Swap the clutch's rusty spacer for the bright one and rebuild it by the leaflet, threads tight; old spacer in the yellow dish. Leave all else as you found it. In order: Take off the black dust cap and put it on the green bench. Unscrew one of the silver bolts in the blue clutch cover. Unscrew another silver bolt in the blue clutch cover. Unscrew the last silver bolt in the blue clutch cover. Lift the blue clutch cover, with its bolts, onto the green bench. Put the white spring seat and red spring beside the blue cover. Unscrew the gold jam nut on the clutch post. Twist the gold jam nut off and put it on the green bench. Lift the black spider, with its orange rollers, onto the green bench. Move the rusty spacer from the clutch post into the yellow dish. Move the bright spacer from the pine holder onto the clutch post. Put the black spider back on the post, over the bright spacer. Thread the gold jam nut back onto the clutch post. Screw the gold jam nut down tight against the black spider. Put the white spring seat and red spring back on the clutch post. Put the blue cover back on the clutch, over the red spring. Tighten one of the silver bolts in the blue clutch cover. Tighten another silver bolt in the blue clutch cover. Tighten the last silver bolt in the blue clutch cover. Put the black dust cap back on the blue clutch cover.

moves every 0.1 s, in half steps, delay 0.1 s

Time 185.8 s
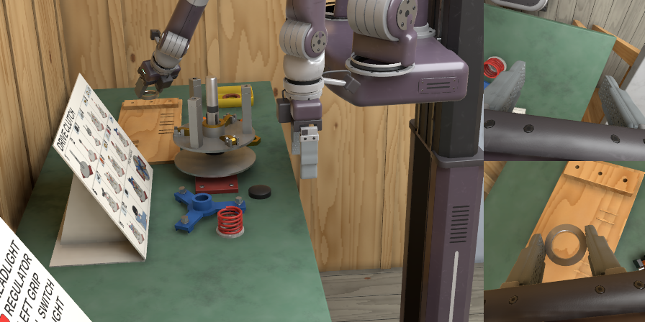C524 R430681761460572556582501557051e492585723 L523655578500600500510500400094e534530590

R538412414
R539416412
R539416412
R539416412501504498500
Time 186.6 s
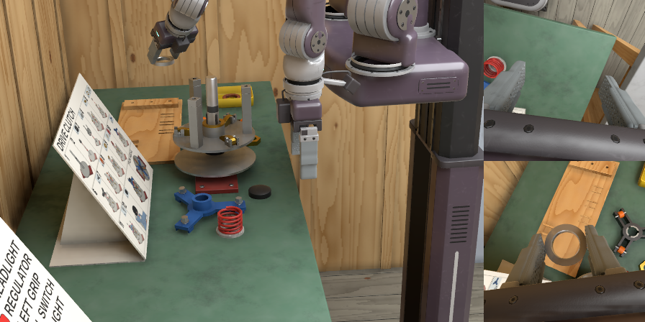C524 R446647723461572558583501555051e508552701 L523655577500600500510500400094e534530590

R512478477499502497500
R504492493
hold
hold
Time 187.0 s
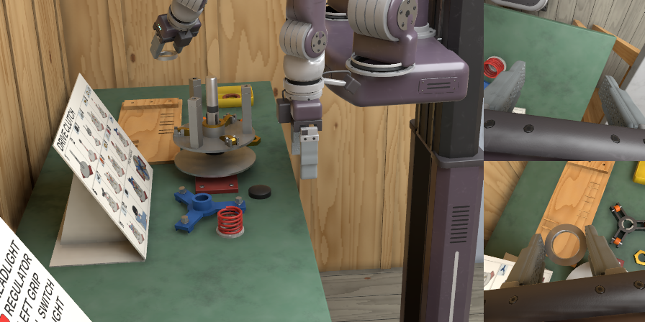C524 R448643719463572558584500554051e511547698 L523655577500600500510500400094e534530590

hold
hold
R504496502
hold
hold
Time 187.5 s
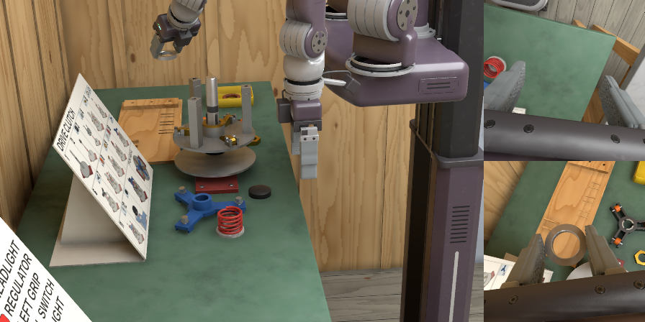C524 R448642719463572558584500554051e511547698 L523655577500600500510500400094e534530590

hold
B497502500
B488510500
B475520500
R512492495 B464528500
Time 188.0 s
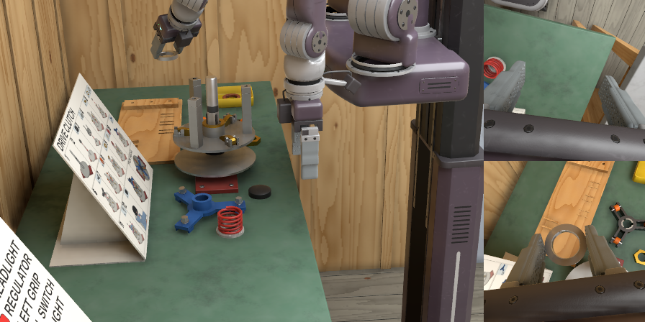C524 R449643718463573558584500554051e513547697 L524655577501600499510499400094e537530588

B459532500
B459532500
B465527500
B474520500
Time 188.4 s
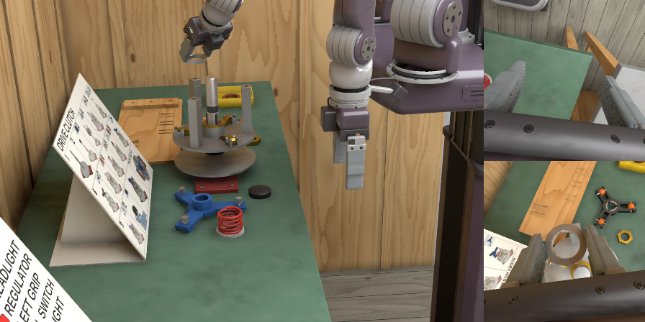C524 R471642704462572558584500554051e535547683 L546655563500600500510500400094e558530575

B487510500
hold
hold
hold
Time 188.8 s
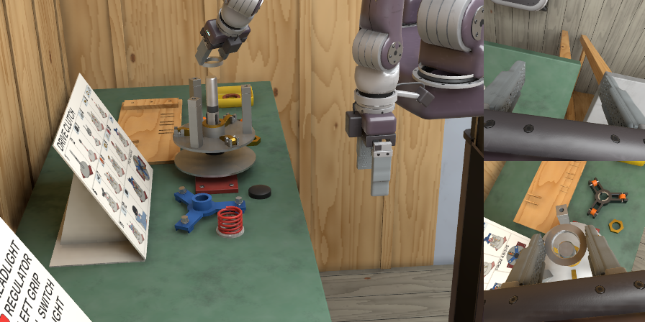C524 R476642702462572558584500554051e538547681 L550655560500600500510500400094e561530573

hold
hold
hold
hold
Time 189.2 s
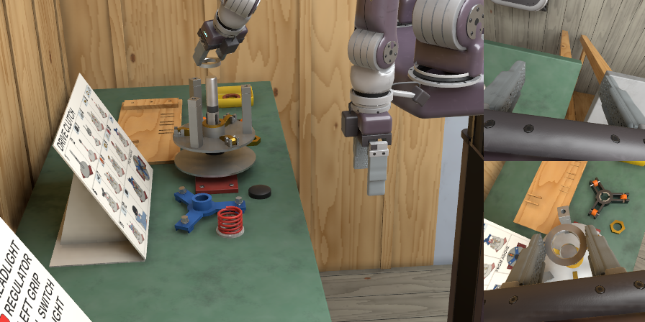C524 R475642702463572558584500554051e538547681 L550655560500600500510500400094e561530572

hold
hold
R503512499
R503526495
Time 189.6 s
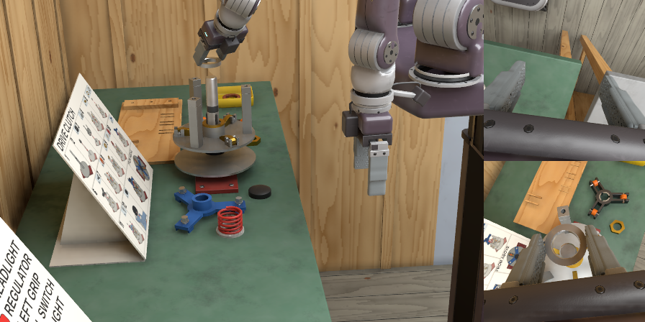C524 R475643702463572558584500554051e538548681 L550655560500600500510500400094e561530572

R503544495
R503558499
R502566501499500502500
R504570502
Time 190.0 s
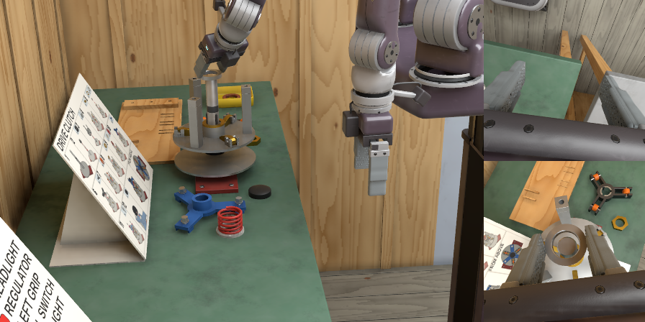C524 R475651701463572558584499554051e534553679 L550655560500600500510500400094e561530572

R504572500
R504572500
R504570500
R503566499
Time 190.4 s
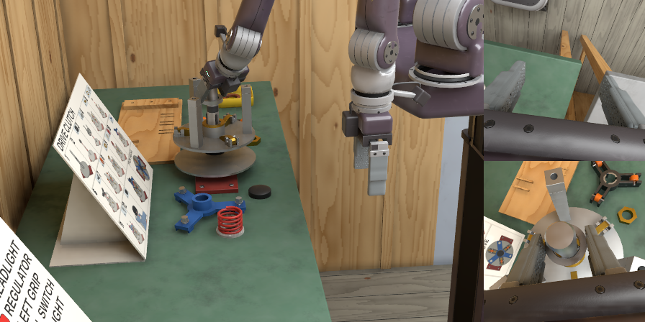C524 R475669701463572558584500554051e527569677 L550655560500600500510500400094e561530572

R503552499
R502534501
R501516503
R504506502500500500500
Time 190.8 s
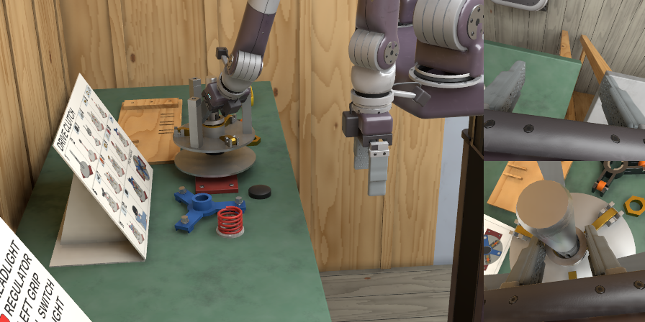C524 R475679701463572558584500554052e525575676 L550655560500600500510500400094e561530572

hold
hold
R503504504499500497513
hold
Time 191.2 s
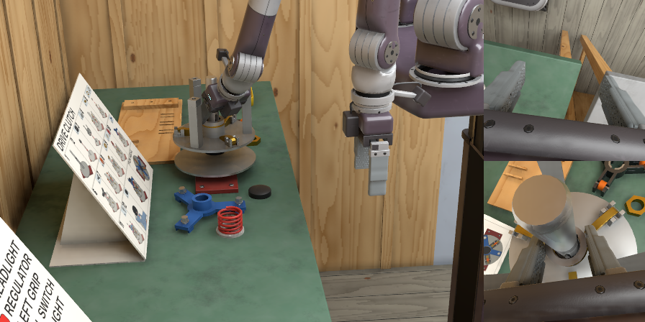C524 R475679701462572558584501554052e525576676 L550655560500600500510500400094e561530572

R501502503500500500500
hold
R504494500
R504472500
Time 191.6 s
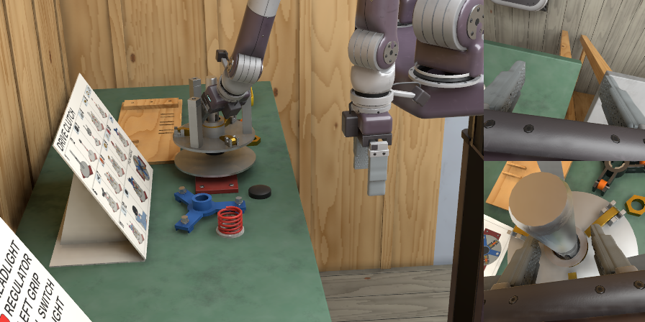C524 R475679701462572558584500554064e525576676 L550655560500600500510500400094e561530572

R502448501
R501424503
R501408503
R499400502
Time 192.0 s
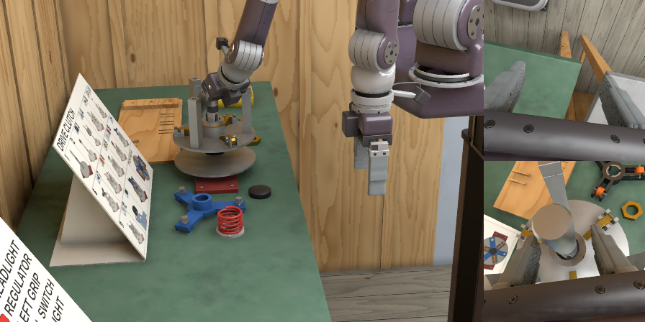C524 R475670701462572558584500554064e528568677 L550655560500600500510500400094e561530572

R501404503
R501416507498504499500
R501434519494508499500
R500464552487514500500
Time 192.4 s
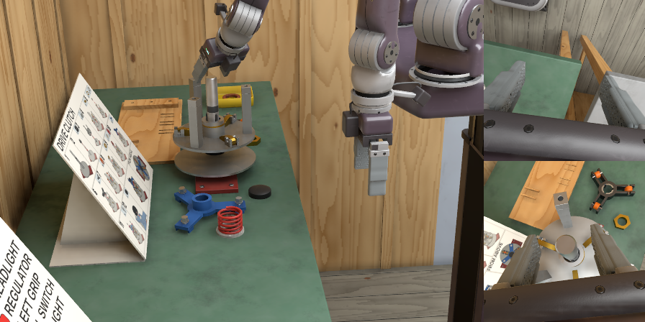C524 R475651701462573558584501554064e535552680 L550655560500600500510500400094e561530572

R500492586480518499484
R502520605474524498500
R501542611472526497500
R502560609472528497500
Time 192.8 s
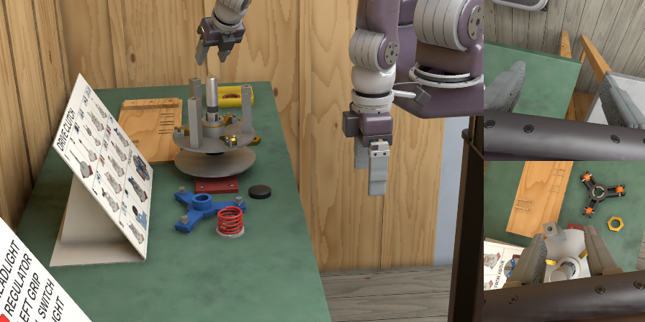C524 R475648717470581551590506542048e535548690 L550655560500600500510500400094e561530572

R502572600473528495500
R503584590475530496500
R503592581475530496500
R504604570476530494500
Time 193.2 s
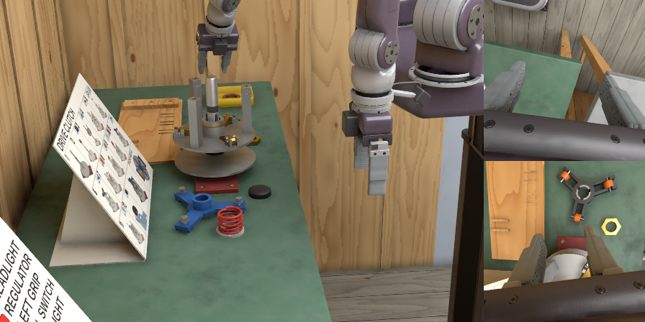C524 R475664738483591539597509521048e524555707 L550655561500600500510500400094e561530572

R504610556479530493500
R506616541480532492500
R504612527481530493500
R505592512485524494500
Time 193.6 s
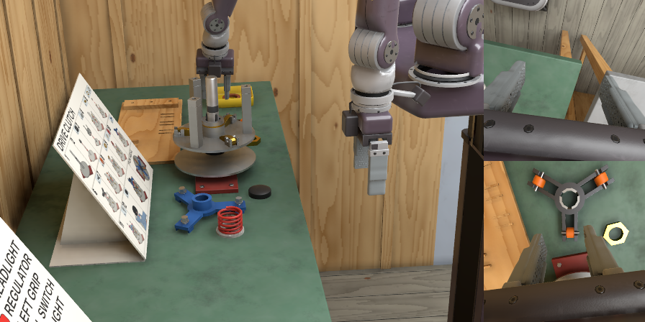C524 R475690752498597523600503494048e512580724 L550655561500600500510500400094e561530572

R504566502491516495500
R504534497496508498500
hold
hold
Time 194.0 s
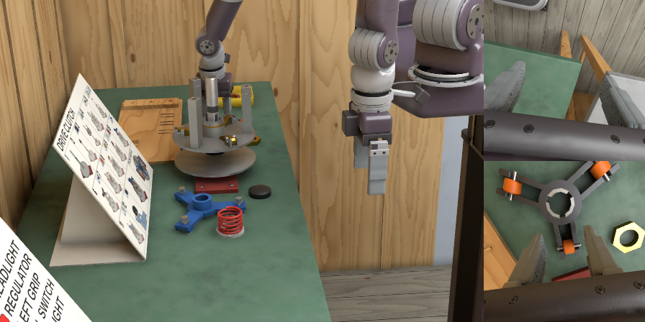C524 R476702752504599517599499483048e511589726 L550655561500600500510500400094e561530572

hold
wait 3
R500498500
hold
hold
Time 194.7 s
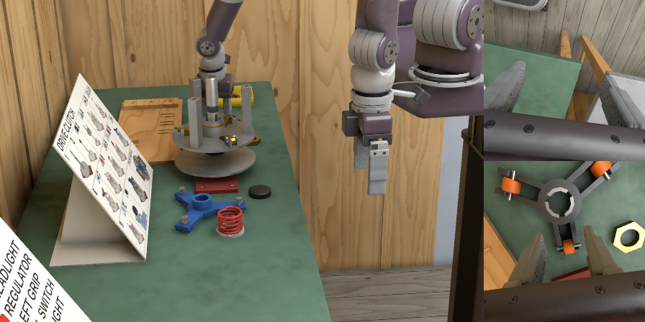C524 R475702752503598517599500483048e511589726 L550655561500600500510500400094e561530572

hold
R504520497
R505542498
R505550498
R503542499
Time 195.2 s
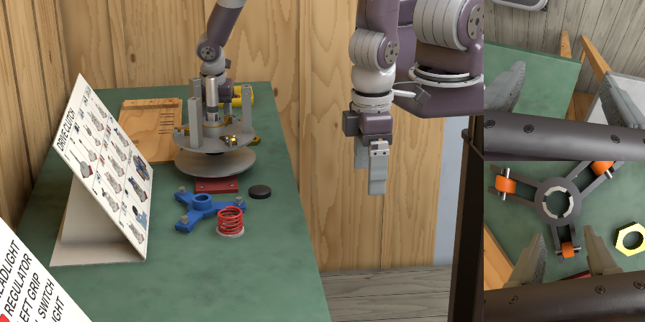C524 R476707752503598517599499483048e510594726 L550655561500600500510500400094e561530572

R501524498
hold
hold
hold
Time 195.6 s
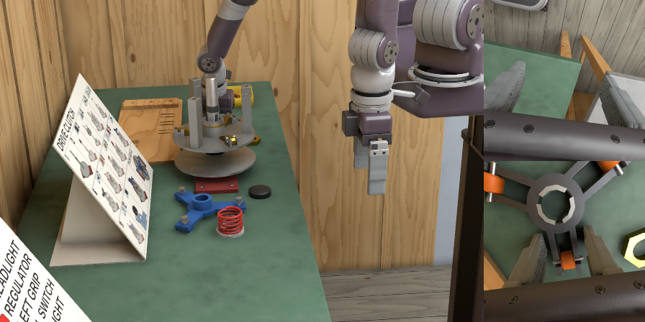C524 R476713752503598517599500483048e510599726 L550655561500600500510500400094e561530572

hold
R502498501499500502460
R502498501499500502460
R503498499500500500469
hold
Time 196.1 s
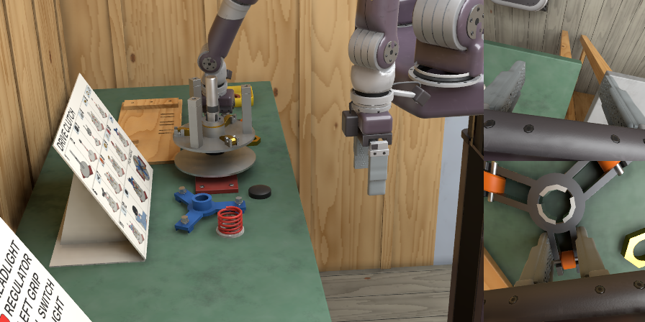C524 R476713752502599517599500484031e511599726 L550655561500600500510500400094e561530572

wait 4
R503498499
hold
hold
R503472499500496500500
R501442498500492500500
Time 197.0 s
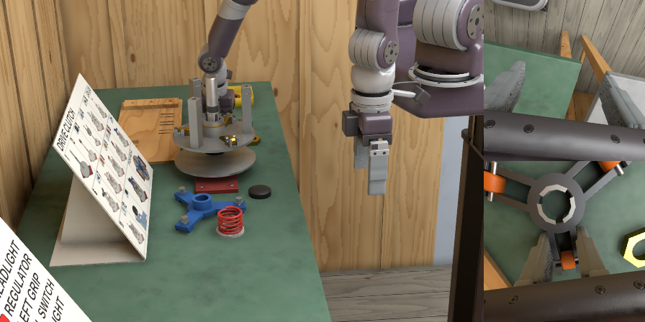C524 R476712752502599516599500485031e511597726 L550655561500600500510500400094e561530572

R498404495500484500500
R501378485500478500500
R502364474500476500500
R505368464501474498500
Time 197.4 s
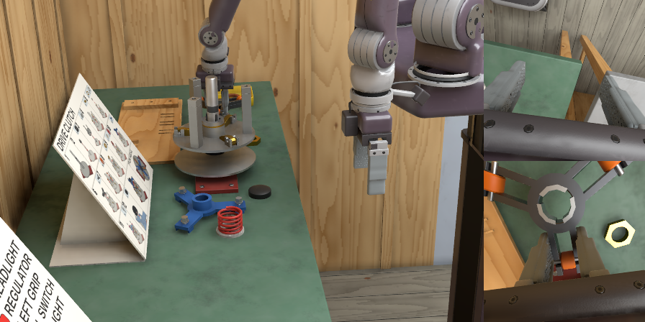C524 R476692750499599516600501497031e512582725 L550655561500600500510500400094e561530572

R504376453501474498500
R504380441500474500500
R506386429498474499500
R509392419498474499500
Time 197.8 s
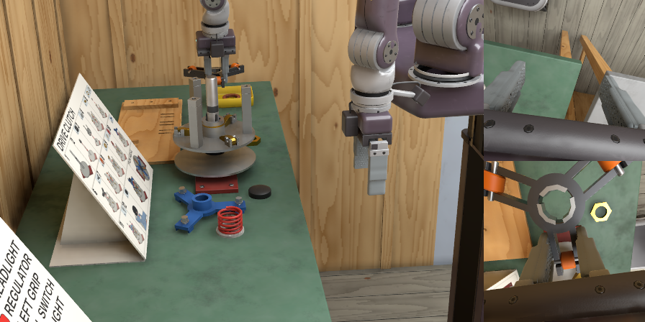C524 R477665737497599515598501518031e520553714 L550655561500600500510500400094e561530572

R510402408500474500500
R511414397502474501500
R511430388502474501500
R511446384501474498500
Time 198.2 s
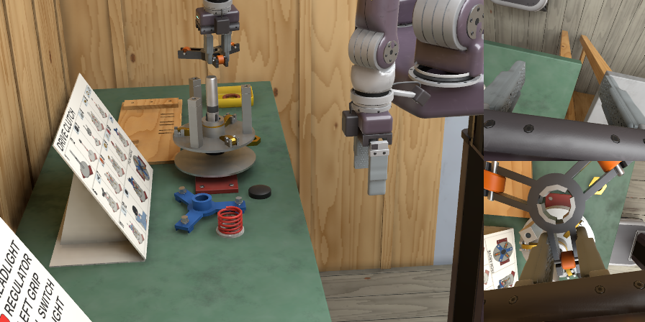C524 R479649719493599515594501534031e527541704 L550655561500600500510500400094e561530572

R513470380500474500500
R512494387500476500500
R510520420500482500500
R504532457499486502500
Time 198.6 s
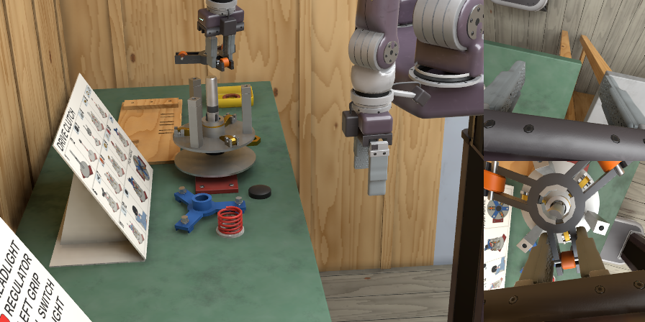C524 R482646693492599515586500551031e532537689 L550655560500600500510500400094e561530572

R502522483
R502504496
R502496501502500501500
hold
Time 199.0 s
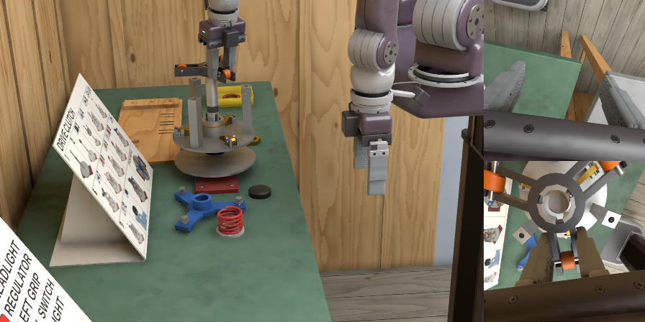C524 R482650691491599513584501554031e530539688 L550655561500600500510500400094e561530572

hold
R500508500
R499522502
R501536503
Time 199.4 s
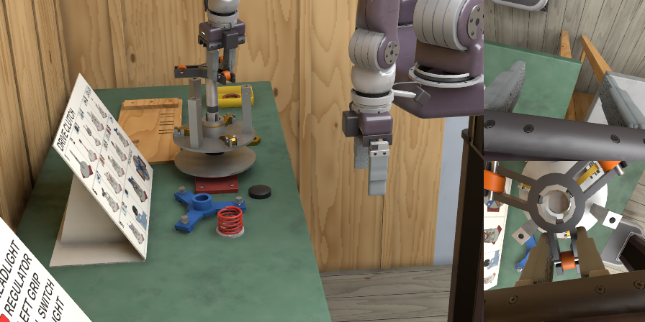C524 R482652691491599514584500554031e529539688 L550655560500600500510500400094e561530572

R502544501
R502554501
R502558501
R502560501503498504500
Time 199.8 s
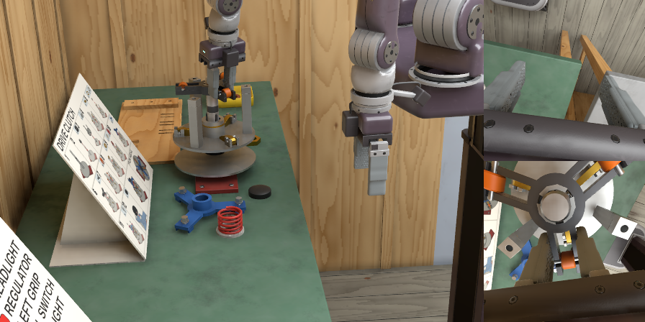C524 R481664691491599514584500554031e522549687 L550655560500600500510500400094e561530572

R502558501
R502546501
R502534501
R502524501
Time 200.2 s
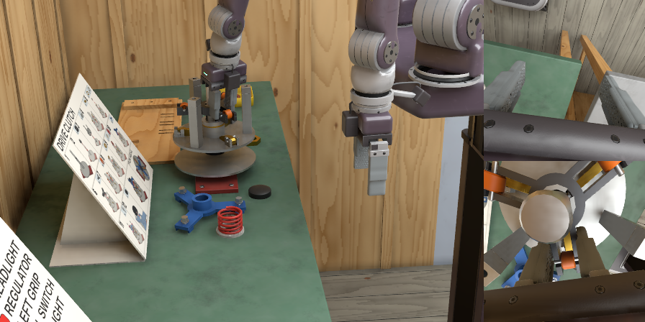C524 R481676691490599514584500555031e518557687 L550655560500600500510500400094e561530572

R502516501
R502506501
hold
hold
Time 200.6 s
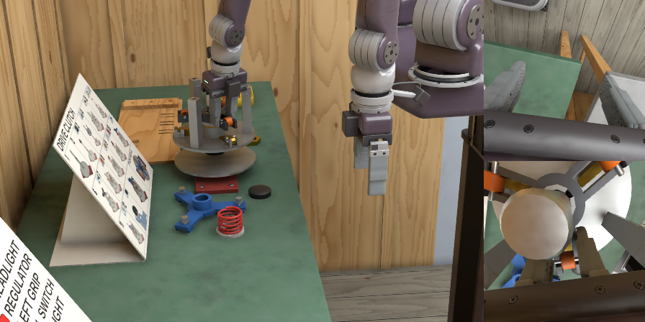C524 R481679691490598514584500555031e517559686 L550655560500600500510500400094e561530572

R502500501500500500516
hold
hold
hold
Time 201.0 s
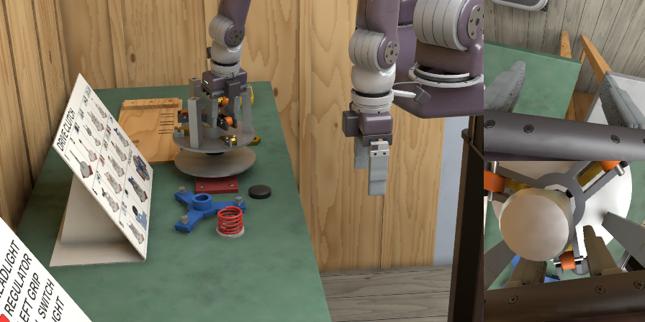C524 R481679691490598514584500555047e517560686 L550655560500600500510500400094e561530572

R502484501
R502460501e517470502
R502434501e529452504
R502416501
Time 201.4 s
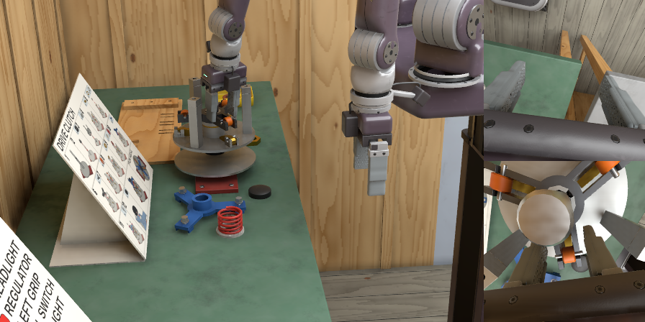C524 R481671691490598515584501555047e521554687 L550655560500600500510500400094e561530572

R502406501
R502402501
R503410506498508499500
R508422520494520499500
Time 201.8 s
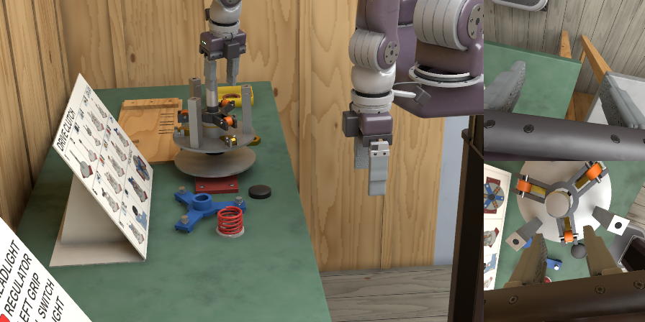C524 R481654691489598514584501554047e527543688 L550655560500600500510500400094e561530572

R516450547491536500514
R528486580489550499500
R534520599489558499500
R536546604488564498500
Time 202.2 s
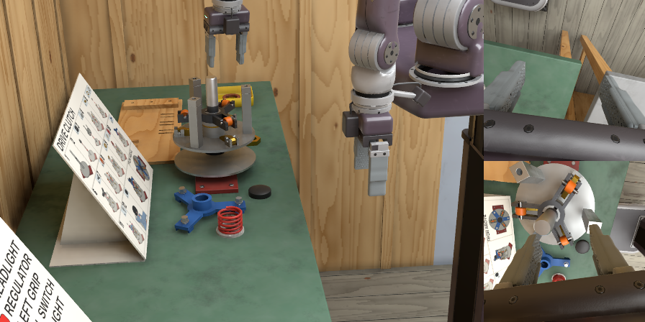C524 R485646703493599510596504528061e534536694 L550655560500600500510500400094e561530572

R535564602488566498500
R533578596490566497500
R530588585492562498500
R527596577495554497500
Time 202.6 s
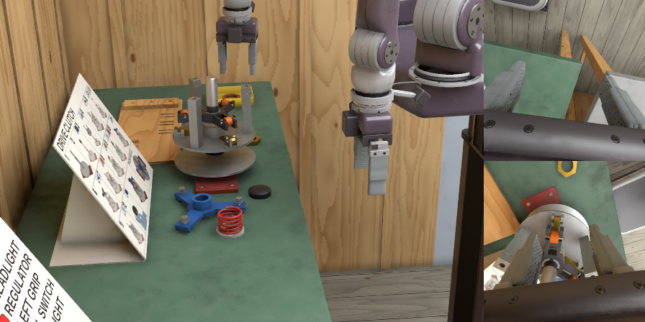C524 R492663726498600502597502475061e527546713 L550655561500600500510500400094e561530572

R525606569496538498500
R521612559498518499500
R516616547
R512618533
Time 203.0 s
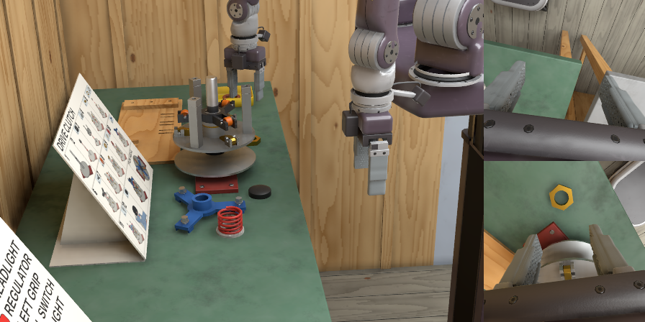C524 R496687739500600499591500459061e521566726 L550655561500600500510500400094e561530572

R509604521
R506580510
R504550505
hold
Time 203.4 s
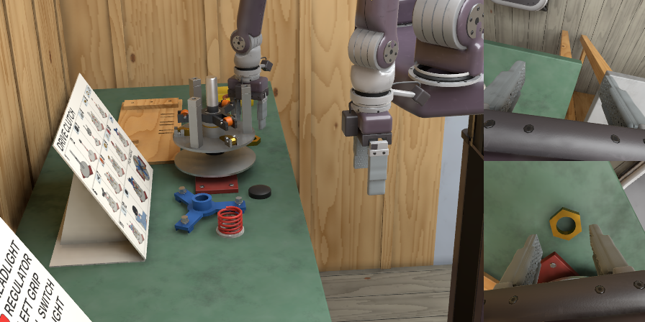C524 R497705742500600499591500459061e518582730 L550655561500600500510500400094e561530572

R503502499
hold
hold
R504516497
